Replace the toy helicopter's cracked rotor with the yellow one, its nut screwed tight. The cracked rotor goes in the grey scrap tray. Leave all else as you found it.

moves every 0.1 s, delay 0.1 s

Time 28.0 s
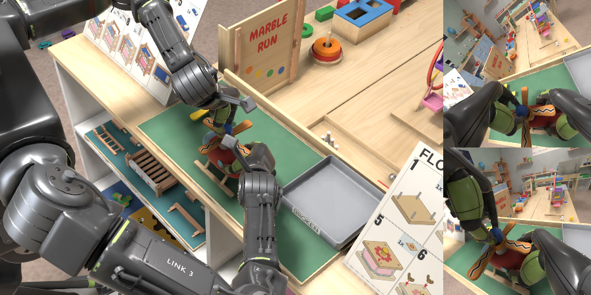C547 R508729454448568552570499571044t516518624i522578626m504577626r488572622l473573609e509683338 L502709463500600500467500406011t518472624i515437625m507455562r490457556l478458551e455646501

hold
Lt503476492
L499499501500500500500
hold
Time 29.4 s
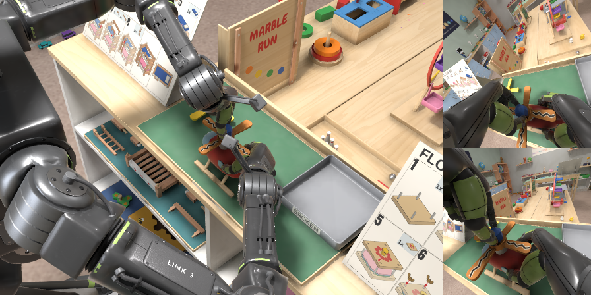C547 R508729454448568552570499571044t516518624i522578626m504577626r488572622l473573609e509683338 L502709462500600500471500404013t517473624i515436625m507455562r490457556l478458551e455645501

L501498501500534500500t501503500i500496500
L500499501500548500500
L499499501500552500500e472490533
L498500500500553500500t500501500
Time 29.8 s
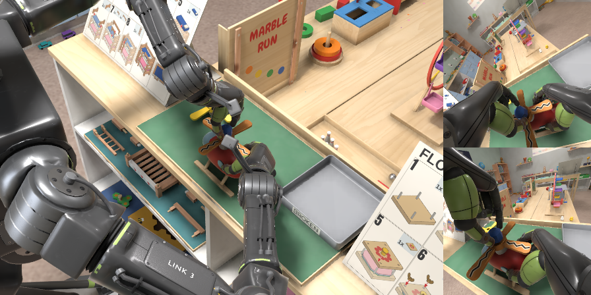C547 R508729454448568552570499571044t516518624i522578626m504577626r488572622l473573609e509683338 L503708462500600501416500446018t518477624i515432625m507455563r490457556l478458551e447640511

L498499500499553500500e466496532
L498499500499551500500
L499499500499548500500t499500500m500501505r500502503l500500502e473493520
L499500500499544500500t498500500i500499500m500502507r500502506l501502505
